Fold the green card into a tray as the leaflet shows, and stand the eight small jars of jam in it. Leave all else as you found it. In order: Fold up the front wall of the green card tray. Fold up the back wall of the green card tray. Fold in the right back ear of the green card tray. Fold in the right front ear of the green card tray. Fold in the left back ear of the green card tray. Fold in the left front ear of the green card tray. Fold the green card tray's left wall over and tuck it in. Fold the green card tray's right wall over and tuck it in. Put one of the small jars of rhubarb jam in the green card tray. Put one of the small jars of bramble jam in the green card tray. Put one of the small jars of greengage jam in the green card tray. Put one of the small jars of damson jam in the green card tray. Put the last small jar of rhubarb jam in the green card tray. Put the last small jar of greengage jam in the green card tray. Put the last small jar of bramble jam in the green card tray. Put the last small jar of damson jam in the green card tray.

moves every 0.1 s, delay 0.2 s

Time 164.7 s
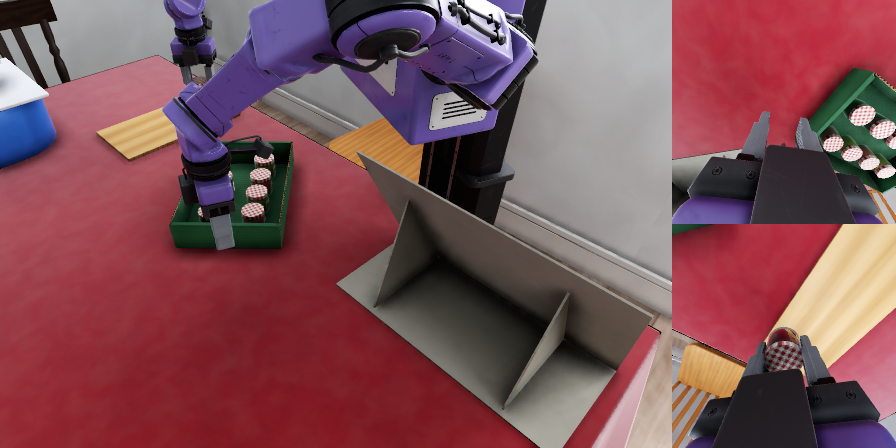C541 R415639532500600501400500501045e464520555 L453636395500600500465500594040e509531357

R526499439e492488457
R526499439e493490454
R526500439e495492453
R526500438e497494453
R525502440e498498452
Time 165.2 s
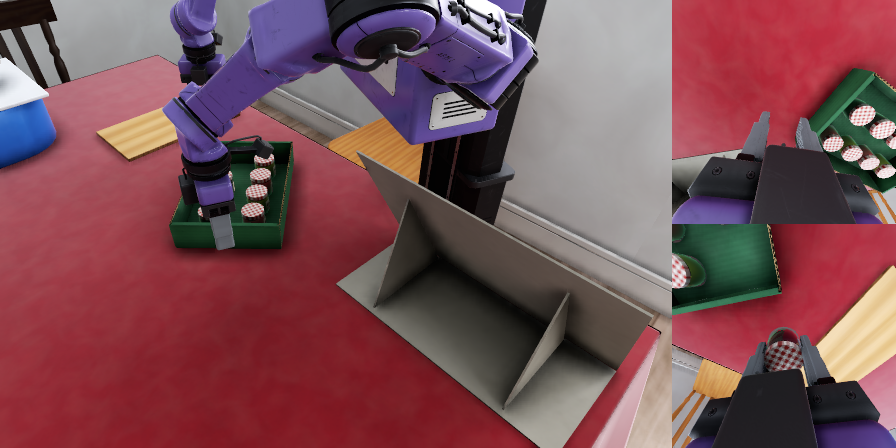C541 R426639505500600501400500501045e460514536 L453636395500600500465500594040e509531357

R523514446e494506449
R519528456e489515448
R512540472e484524452
R505544486e483528461
R501539496e485527472
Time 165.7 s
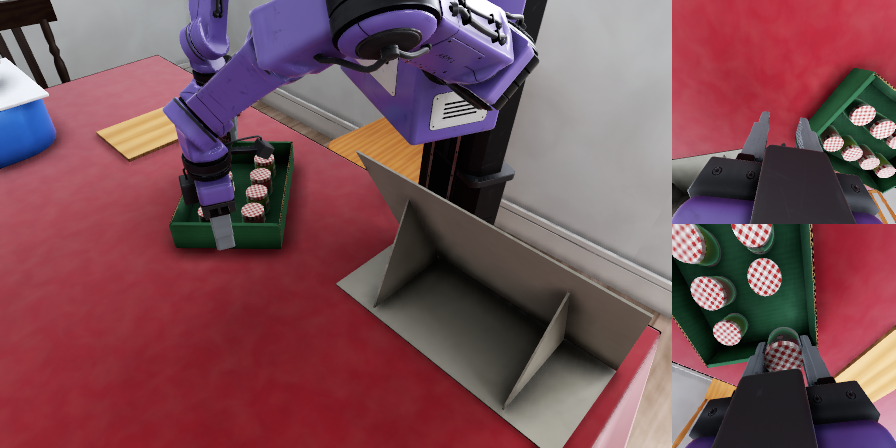C541 R437643480500600501400500501045e457514513 L453636395500600500465500594040e509531357

R500530500499500501514
R500517500
hold
R500502500500500500500
hold
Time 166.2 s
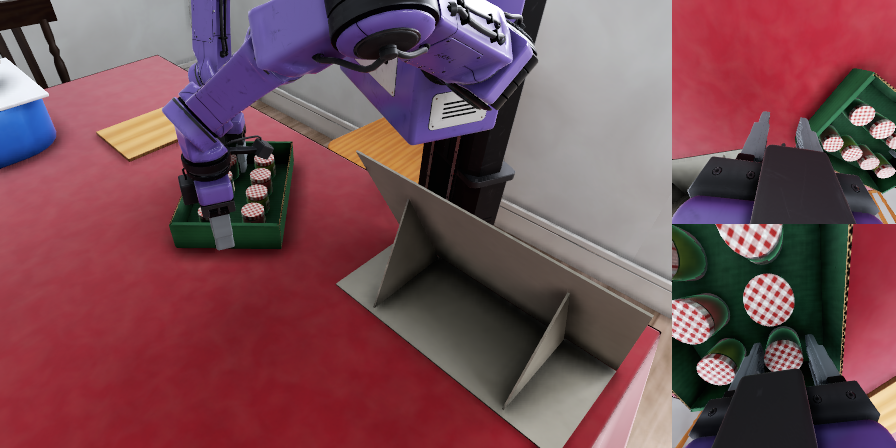C541 R438659477500600500400500501059e452524500 L453636395500600500465500594040e509531357

hold
hold
hold
R500479500
R501457500
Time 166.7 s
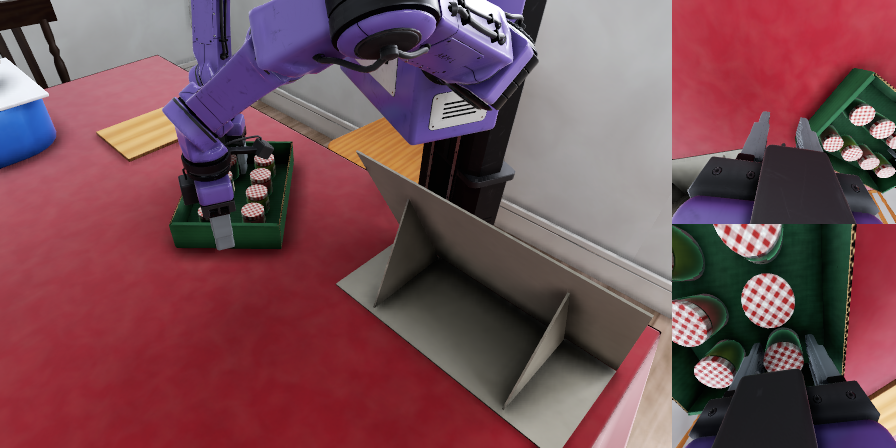C541 R438660477500600500400500501059e451525500 L453636395500600500465500594040e509531357

R503439501
R509436503500500500520
R521440508
R534448512
R539459513
